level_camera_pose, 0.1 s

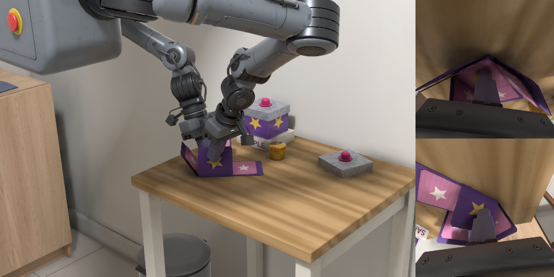R -9 648 1477, -30 90 30, -71 0 -70, 0. L -20 689 1534, 26 93 -27, 72 0 70, 0. Base. Camera 708, -1 38 93, 100 4 0
R498662619470590530429500430000 L495672634526593473572500570000 B500500500

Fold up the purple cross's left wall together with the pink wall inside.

R498657614471591530429500430000 L494674634526593473571500570000
